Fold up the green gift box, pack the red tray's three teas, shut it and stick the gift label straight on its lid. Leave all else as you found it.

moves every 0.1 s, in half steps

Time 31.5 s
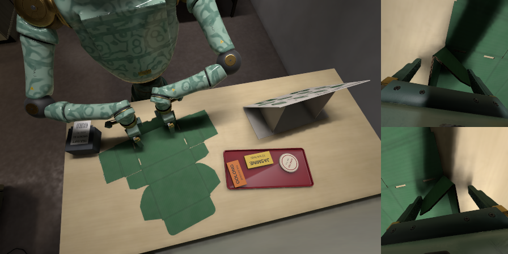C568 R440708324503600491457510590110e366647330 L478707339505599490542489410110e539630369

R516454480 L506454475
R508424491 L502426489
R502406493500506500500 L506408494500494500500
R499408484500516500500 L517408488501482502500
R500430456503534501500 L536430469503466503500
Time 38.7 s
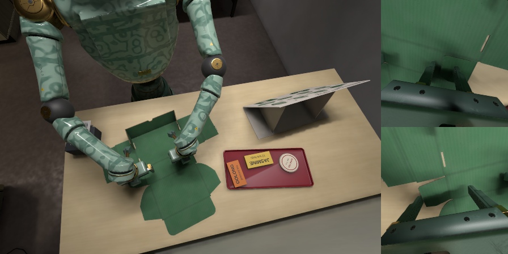C568 R449704275502600501590497543110e393636319 L493709294486599493589516542044e524629361

R536462517
R545464521501498497500
R551470525501498497482
R551486525
R550506523504498494476
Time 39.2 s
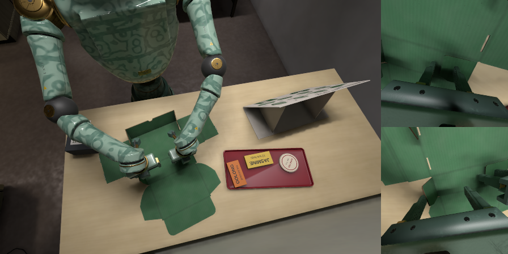C568 R459695280502600501590498544092e398633318 L493709294486599492589516542044e524629361

R540528518506500492500
R530544513508500487480
R513560506509500484500
R504562501507500483492
R507546502504500488500
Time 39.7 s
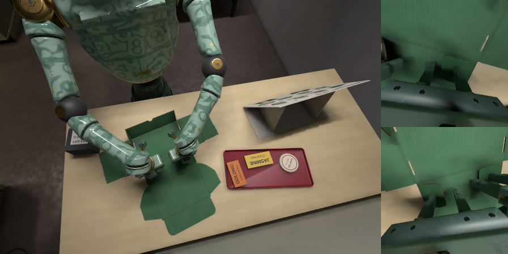C568 R466707283512599506589486543044e402637321 L493709294486599493589516542044e525629361

R505540502502500493500
R504534501
R500524500
R500512500
R500508500502500499500
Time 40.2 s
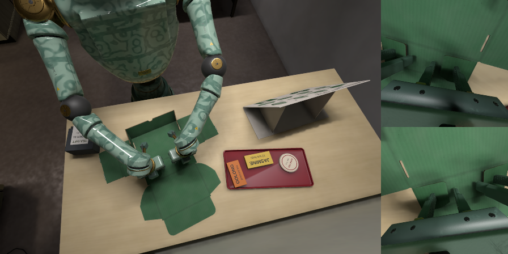C568 R467712284514599507589484543043e404639323 L493709294486599492589516542044e524629361

hold
hold
hold
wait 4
R496480499500500500500 L501482502501500502500
R490452497499500503500 L508454504502500499500
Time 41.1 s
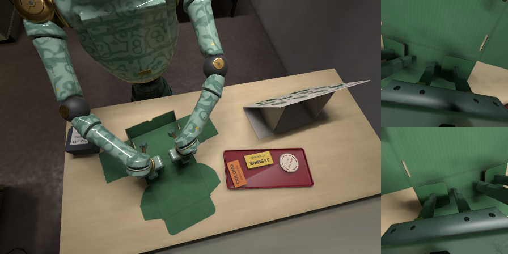C568 R466709283513599507589485543044e403639323 L494707294486599493589516542044e526629361

R478436491496500508500 L523436511504500492500
R461434486495500510500 L536434519505500490500
R451436479494500513500 L550436523506500487500e550450504
R442442478496500512500e456470477 L556442527506500487500
R423460484 L563460548
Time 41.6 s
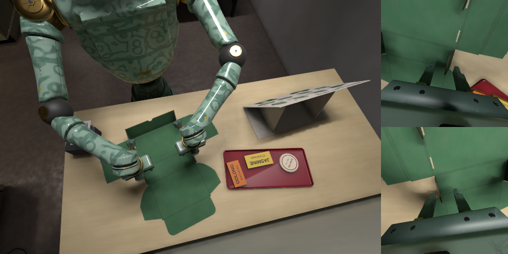C568 R454693278505600502590495544044e393633317 L505690300495600497590506543044e538617363

R405480494499498503512 L568480570501500497511
R396496504 L569494580502500499500
R396502506501500502526 L566502581502500499533
R401518513 L556518584
R408534521502500499527 L546534586502500499526
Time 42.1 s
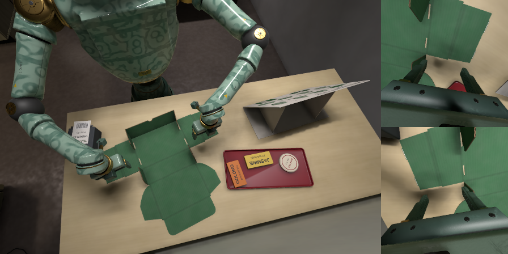C568 R427694279504600502590496544096e369633319 L521692322496600497590505543097e559615380

R421552529 L530552583
R431562534 L518562576
R449556530501502502500 L508554561
R465540522 L504540543
R481520513 L503522522
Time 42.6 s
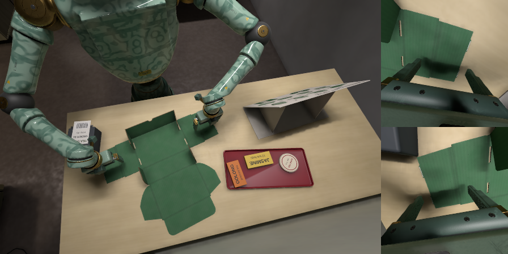C568 R412707287503600502590496544109e354637327 L525705338496600497590505543109e566620392

R496506506
hold
hold
hold
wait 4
R501518502495500510500 L495520504502510499500
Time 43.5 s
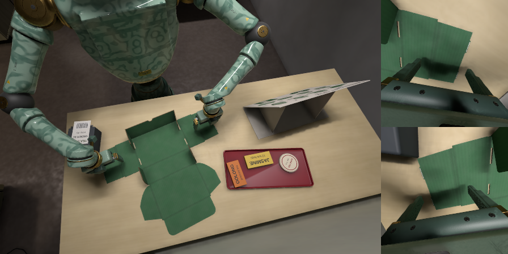C568 R412707287503600503590496544109e354637328 L525705338496600497590505543109e566621393

R501536504489500518500 L491540505501518497500
R503536503492500513500 L491538503
R501528502498500505500 L491522499500504500500
R498518501 L488510496
R498518501 L487504494
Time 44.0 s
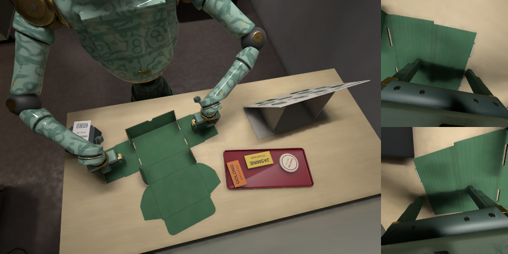C568 R413713287496600498590505544109e358640328 L523712339498600499594503535109e562625390

L485502493
L485502493496500501500
R498516501 L489500493484500497500
L490498495470500493500
L490498495463500489500
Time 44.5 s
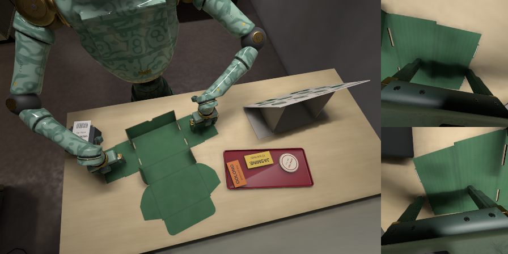C568 R413714287497600498590504544108e358640328 L522712338502599488593502535110e563626392

L490496495465498491500
L492496488479486494500
L492492484492474501500
L493482485493480515500
L490472491488492525500
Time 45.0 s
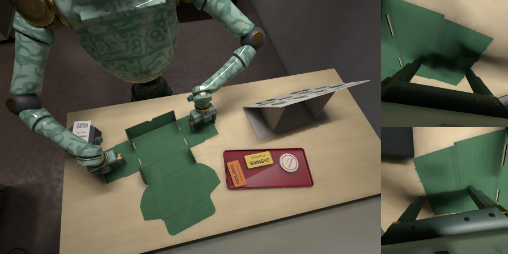C568 R413714287497600499590503544108e358640328 L522710336509596472588506547110e564628397

L487466492488498525500e523478530
L485466493492500520500
L480466492504506518500
L476466491515510518500
L470462487519510519500
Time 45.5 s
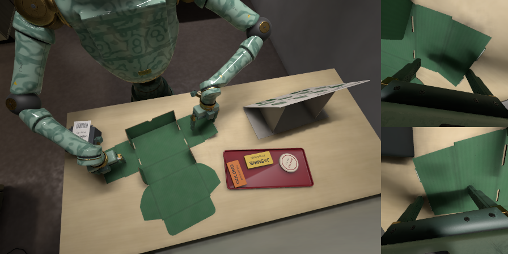C568 R413714287497600498590504544108e358640328 L521702336495595470587519546110e569622400

L463462483523510518500
L455468479525510511500
L451474479523508500491
L445484476520506489500
L442494473516502480500
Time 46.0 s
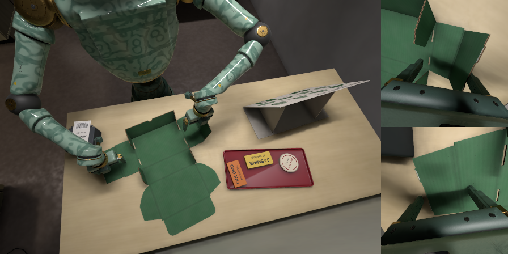C568 R413714287497600498590503544108e358640328 L509694331488599493590513542100e562617384

L437506471509500484500
L437516471
L443530475
L453540480
L470544487
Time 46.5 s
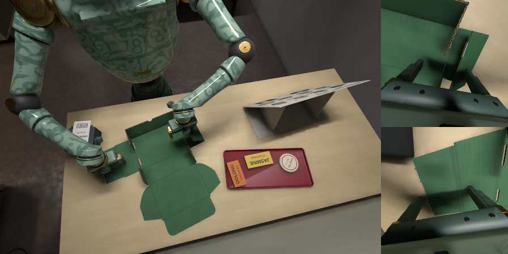C568 R413714287497600498590503544108e358640328 L495700324496600498590505543100e547621370

L485540494
L497528499
L504510501
L515482506
L527458510500500500506
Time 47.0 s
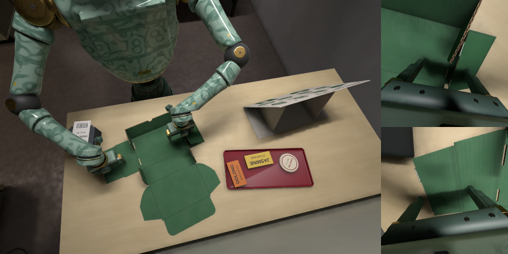C568 R413714287497600498590503544108e358640328 L494704324496600498590505543100e546624371

L544458517502500495500
L556472523505500490500
L541486516
hold
hold
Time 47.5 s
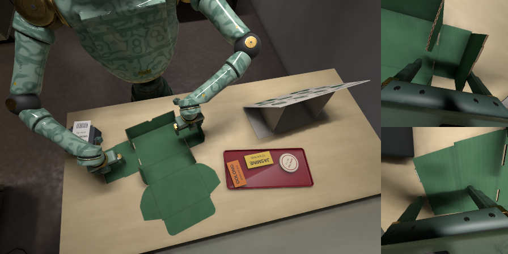C568 R413714287497600498590503544108e358640328 L504697328500600500590500543106e553618374

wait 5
L501500497
hold
hold
hold
R501504508503492497500 L522516507501500497500
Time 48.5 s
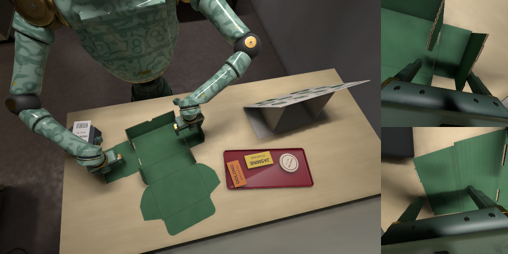C568 R413714287497600498590503544108e358640328 L504697328500600500590500543106e553618374

R502496512507484489500 L542530517502500495504
R503498509504486492500 L550534523502500493500
R507504508 L546534524502500493500
R510508505 L538552519
R513504506 L528566514e498528511
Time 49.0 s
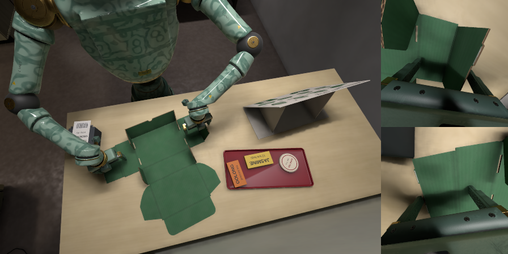C568 R414714289502600501586497552109e356640329 L514705333505600501590495543110e556622380

R515502507 L515548507
R513502506499500496500
R510500503488500489500 L505516502
R510500503475500483500
R508498504470502479500
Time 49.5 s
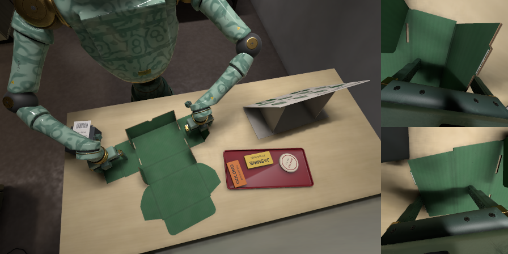C568 R415714290505600494586498551110e352641332 L516712334502600500590498543110e557624381

R508498504470504481500
R512498498481516487500
R515494493495526491500
R515484495506520485500
R513474500511508475500
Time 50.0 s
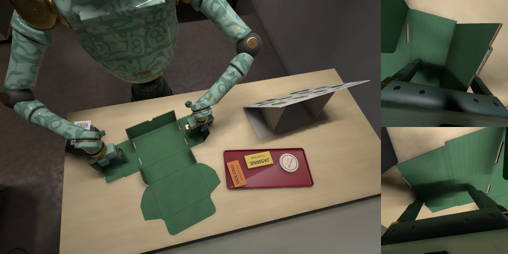C568 R416713289515596475591497541110e347641336 L516712334502600500591498542110e557624382

R512468504511502475500
R515466506511500482500
R518464509516496490500
R523464511523492499500
R530464515527488504500
